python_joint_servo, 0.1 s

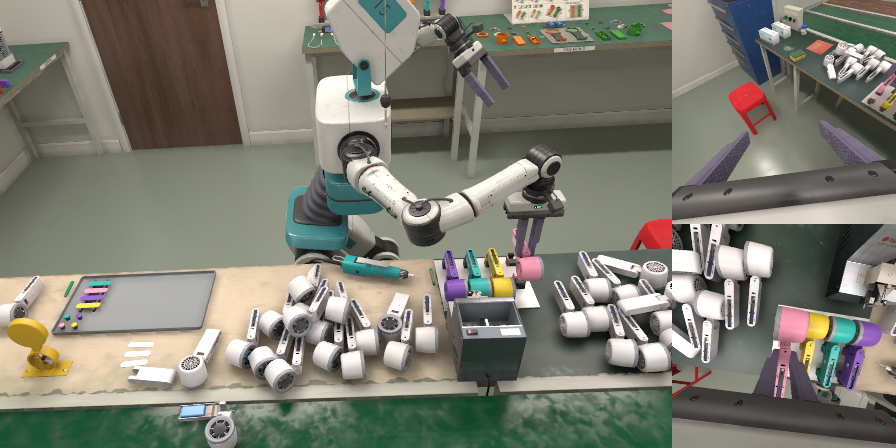R joints 94 69 -79 91 -88 106 -67, 453 -428 863, 0 -1 -100, -100 0 0, 19. L joints 107 50 -70 117 89 -78 38, 494 112 1043, 59 -38 -71, -54 -84 0, 128. Torso joints 203. Base. Camera 31 -1431 1752, -4 79 -61, 100 0 -6
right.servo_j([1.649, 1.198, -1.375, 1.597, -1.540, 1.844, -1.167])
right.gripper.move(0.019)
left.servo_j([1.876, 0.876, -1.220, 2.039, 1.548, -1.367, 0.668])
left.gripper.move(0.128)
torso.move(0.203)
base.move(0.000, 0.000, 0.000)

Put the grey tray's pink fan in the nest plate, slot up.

right.servo_j([1.643, 1.200, -1.376, 1.599, -1.541, 1.837, -1.167])
right.gripper.move(0.012)
